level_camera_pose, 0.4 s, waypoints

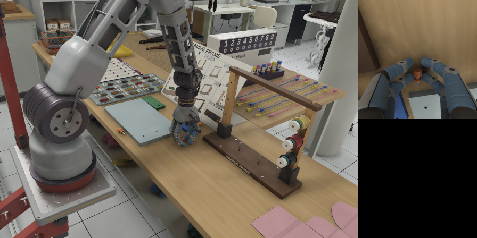R 71 631 916, 4 100 -8, -89 0 -46, 14, tips 18 -15 147, 18 15 147, -18 15 147, -18 -16 147. Base. Camera 648, 4 51 86, 100 -8 0
R518658479504600492411500454014t500500500i500500500m500500500r500500500 B500500500

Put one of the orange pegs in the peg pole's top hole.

R518658479504600492412500453000t500508500i500492500m500498500r500502500 B500501500
